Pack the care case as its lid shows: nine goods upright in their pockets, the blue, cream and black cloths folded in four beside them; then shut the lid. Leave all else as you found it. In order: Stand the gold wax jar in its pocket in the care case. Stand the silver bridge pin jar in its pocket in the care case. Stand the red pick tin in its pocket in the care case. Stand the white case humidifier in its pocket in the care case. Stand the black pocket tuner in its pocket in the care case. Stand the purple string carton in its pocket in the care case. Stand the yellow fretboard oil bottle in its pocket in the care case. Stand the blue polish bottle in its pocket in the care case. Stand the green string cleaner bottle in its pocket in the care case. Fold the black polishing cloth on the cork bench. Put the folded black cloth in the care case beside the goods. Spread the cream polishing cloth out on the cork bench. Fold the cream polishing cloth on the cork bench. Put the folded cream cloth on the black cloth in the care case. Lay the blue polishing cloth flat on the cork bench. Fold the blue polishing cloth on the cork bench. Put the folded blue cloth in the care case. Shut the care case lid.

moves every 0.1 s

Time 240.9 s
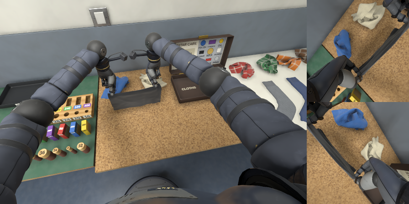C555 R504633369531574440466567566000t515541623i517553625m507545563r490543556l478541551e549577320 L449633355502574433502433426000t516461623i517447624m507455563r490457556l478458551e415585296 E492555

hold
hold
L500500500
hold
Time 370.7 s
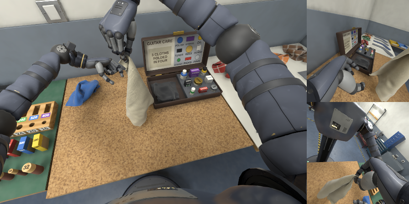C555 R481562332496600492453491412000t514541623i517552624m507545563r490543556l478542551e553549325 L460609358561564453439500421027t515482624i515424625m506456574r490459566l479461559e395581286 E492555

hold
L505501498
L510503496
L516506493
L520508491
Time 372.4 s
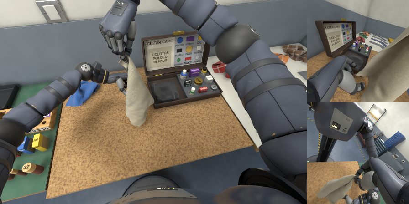C555 R481562332496600492453491412000t514541623i517552624m507545563r490543556l478542551e553549325 L480621347561564453439500421027t515482624i515424625m506456574r490459566l479461559e396589282 E492555

hold
Lt500496500i500504500
hold
Lt501485497i501515497m500500498r500500498l500500498
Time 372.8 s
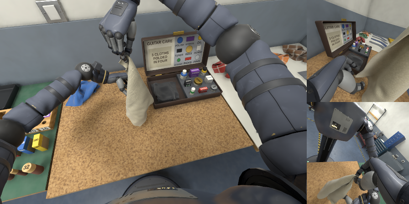C555 R481562332496600492453491412000t514541623i517552624m507545563r490543556l478542551e553549325 L480621347561564453439500421023t515479624i515427625m506456574r490459566l479461559e396589282 E492555

Lt500497500i500503500m499500500r499500500l500500501
Lt501490498i501511498m500500498r500500498l500500499
Lt499503501i499498501m500500502r500500501l500500501
Lt500495499i500505499m500500501
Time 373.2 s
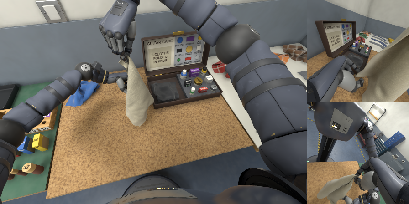C555 R481562332496600492453491412000t514541623i517552624m507545563r490543556l478542551e553549325 L480621347561564453439500421009t516470623i516437624m506457573r490460565l479461559e396589282 E492555

Lt501487497i502513496m500500498r500500498l500499498
Lt500499500i500501500m500499500r500500501l501500500
Lt501492498i501508498m500500499r500500499l500500499
Lt499505502i498494502m500500502r500500502l500500502
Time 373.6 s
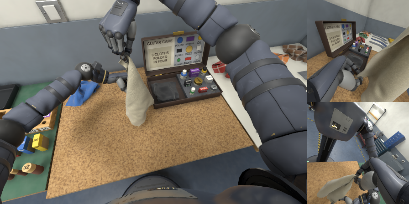C555 R481562332496600492453491412000t514541623i517552624m507545563r490543556l478542551e553549325 L480621347561564453439500421001t516465622i517442623m506456573r490460565l479461558e396589282 E492555

Lt501492498i501507498m500500499r500500499l500500499
Lt499504502i499496502m500500501r500500501l500500501
Lt501492498i501507498m500500499r500500499l500500499
Lt499505502i499495502m500500502r500500501l500500501
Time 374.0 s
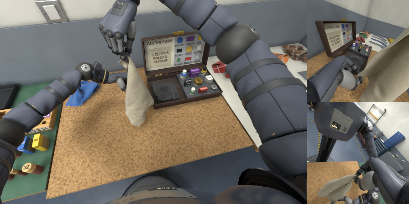C555 R481562332496600492453491412000t514541623i517552624m507545563r490543556l478542551e553549325 L480621347561564453439500421000t516461622i517445623m506456573r490460565l478461559e396589282 E492555

Lt501492498i501506498m500500499r500500499l501500499
Lt499504502i499496502m500500501r500500501l501500501
Lt500497499i500503499r499500500l501500500
Lt499505502i499496502r500500501l500500501
Lt500497499i500502499r500500499
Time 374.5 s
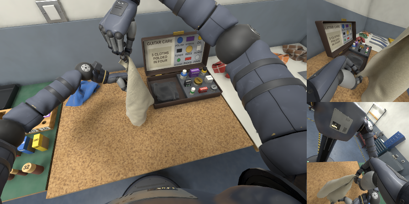C555 R481562332496600492453491412000t514541623i517552624m507545563r490543556l478542551e553549325 L480621347561564453439500421000t515463623i516443625m506456574r490460566l479461559e396589282 E492555

Lt499502502i499498502r500500501
Lt500498501i500502501
Lt500498501
Lt500495500i501505500
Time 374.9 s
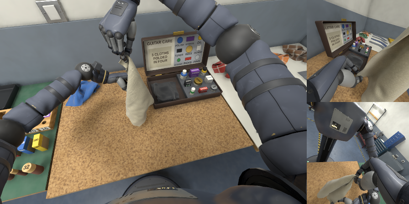C555 R481562332496600492453491412000t514541623i517552624m507545563r490543556l478542551e553549325 L480621347561564453439500421000t515461624i516444626m506456574r490460566l479461560e396589282 E492555

Lt500495500i501505500
Lt500492497i501509497r500500499
Lt502478491i504523490m500500497r500500497l500500498
Lt504466483i507534482l501500497
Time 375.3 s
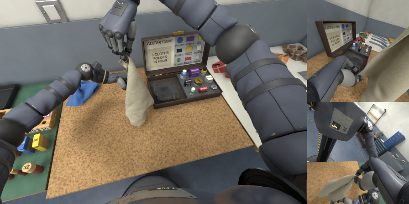C555 R481562332496600492453491412000t514541623i517552624m507545563r490543556l478542551e553549325 L480621347561564453439500421000t515459624i516446626m506456572r490460565l479461558e396589282 E492555

Lt504465482i507535480m500500497r500500497
Lm500500497r500500497l501499497
Lm500500497r500500497
Lm500500497r500500497l500500498
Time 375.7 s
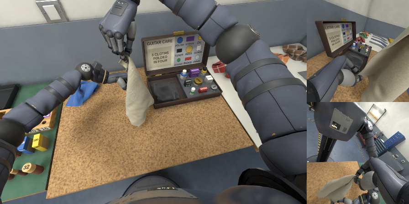C555 R481562332496600492453491412000t514541623i517552624m507545563r490543556l478542551e553549325 L480621347561564453439500421000t516459625i517447626m506456568r490460561l479460555e396589282 E492555

Lm500500497r500500497l500500498
Lm500500497l500500498
Lm500500497r500499497l500499498
Lm500500497l500499498
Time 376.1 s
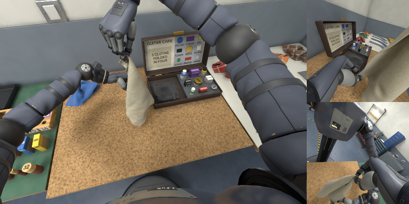C555 R481562332496600492453491412000t514541623i517552624m507545563r490543556l478542551e553549325 L480621347561564453439500421000t516459625i517447626m506456565r490459558l479460552e396589282 E492555

Lm500499498
L499499500r500499499l500499499
R500501500500503500500e505498500 L496498501501499501500m500499499
R500502500500507500500e511498500 L491497502502498502500r500498499
R501503501500512501500 L486495503502497503500
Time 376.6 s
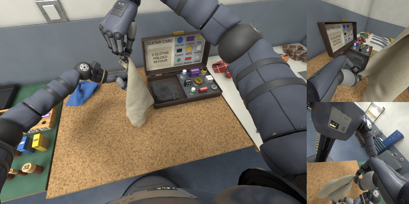C555 R481563332496600492449491415000t514541623i517552624m507545563r490543556l478542551e555548325 L478620347560566455440500420000t516459625i517447626m506455563r490458556l478458551e395589281 E492555

R502504502499516501500 L482493504503497504500r499499499
R502505502499518501500 L480493505504496504500
R501505502499518501500e524505498 L480493504504496504500
R501505502499518502500 L479493504504496504500
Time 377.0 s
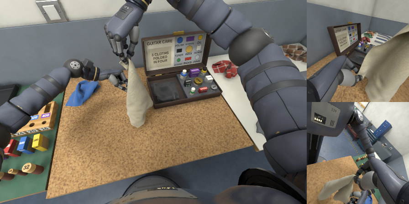C555 R481564333493599492432490428000t514541623i517552624m507545563r490543556l478542551e564551325 L471618349559570461444501417000t516459625i517447626m506455563r490457556l478458551e390586279 E492555

R501504501500518501500 L479492504504496504500
R501504501500517501500 L480492504504496504500
R502505502499517501500 L480493504504496504500
R502505502499518502500 L480493505504496504500
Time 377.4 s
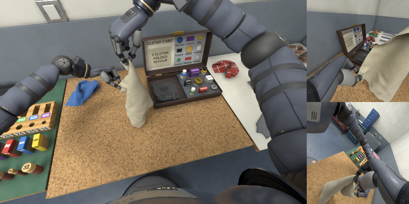C555 R482566334489599494414488450000t514541623i517552624m507545563r490543556l478542551e572553324 L461615352556577469449503414000t516459625i517447626m506455563r490457556l478458551e385582275 E492555

R501505502499517501500 L481493505504496504500
R501504501499514501500 L484494503503497503500
R501502500500510501500e512497497 L488496502502498502500
R500501500500506501500 Le496495498
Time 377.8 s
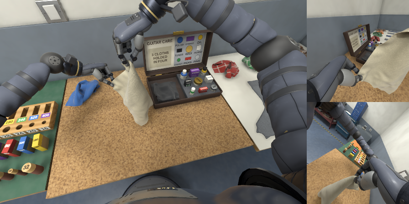C555 R482568334487599496406486469000t514541623i517552624m507545563r490543556l478542551e579553322 L454612354554580476453505412000t516459625i517447626m506455563r490457556l478458551e382580273 E492555

R500500500500502500500
L500500500
hold
hold
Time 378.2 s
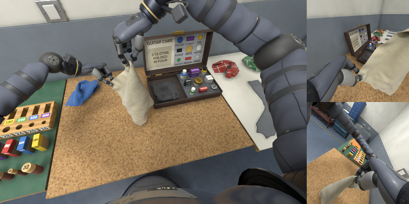C555 R482568334487599496405486471000t514541623i517552624m507545563r490543556l478542551e579552322 L454612354554581476453505412000t516459625i517447626m506455563r490457556l478458551e381579273 E492555

hold
hold
hold
hold
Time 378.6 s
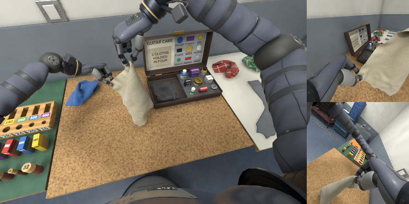C555 R482568334487599496405486471000t514541623i517552624m507545563r490543556l478542551e579552322 L454612354554581476453505412000t516459625i517447626m506455563r490457556l478458551e382579273 E492555

hold
hold
hold
hold
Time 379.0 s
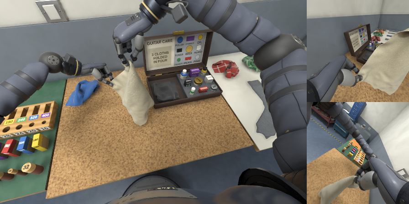C555 R482568334487599496405486471000t514541623i517552624m507545563r490543556l478542551e579552322 L454612354554581476453505412000t516459625i517447626m506455563r490457556l478458551e382579273 E492555

hold
hold
hold
hold
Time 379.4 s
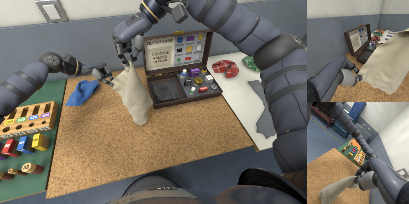C555 R482568334487599496405486471000t514541623i517552624m507545563r490543556l478542551e579552322 L454612354554581476453505412000t516459625i517447626m506455563r490457556l478458551e382579273 E492555

hold
hold
hold
hold
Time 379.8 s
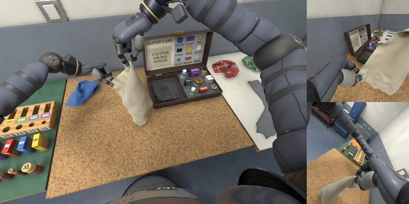C555 R482568334487599496405486471000t514541623i517552624m507545563r490543556l478542551e579552322 L454612354554581476453505412000t516459625i517447626m506455563r490457556l478458551e382579273 E492555

hold
hold
hold
hold
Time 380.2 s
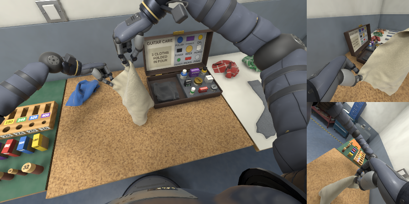C555 R482568334487599496405486471000t514541623i517552624m507545563r490543556l478542551e579552322 L454612354554581476453505412000t516459625i517447626m506455563r490457556l478458551e382579273 E492555

hold
hold
R501501501500504500500 L497496499501498501500
R502502503500508500500 L493492498502497503500
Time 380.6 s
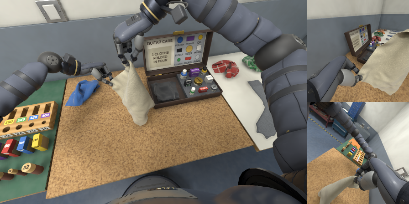C555 R482568335486599496404486475000t514541623i517552624m507545563r490543556l478542551e580552321 L453611354554581477455505411000t516459625i517447626m506455563r490457556l478458551e381578272 E492555

R503503504500513501500 L489488496504496505500
R503503505500516501500 L487485495504495506500
R503504506500518501500 L485483495505494506500
R503504506500518501500 L485483495505494506500
